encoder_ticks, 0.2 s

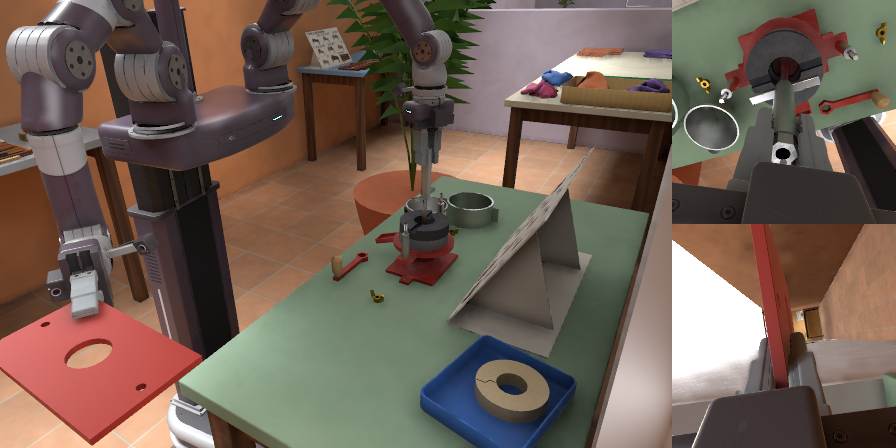R joints 77 32 75 73 -39 -90 90, 297 -584 268, 79 -61 1, 0 -1 -100, 12. L joints -10 41 8 91 0 39 -27, 501 110 269, 0 0 -100, -60 -80 0, 21. Torso joints 840. Base. Camera 803 -874 622, -43 79 -44, 89 46 -4
2925,2415,2898,2874,1602,1022,3069,12,1934,2515,2142,3087,2047,2495,1742,21,840,0,0,2048

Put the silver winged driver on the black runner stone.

2926,2420,2900,2867,1601,1010,3069,0,1935,2555,2164,3076,2047,2442,1742,0,840,0,0,2048
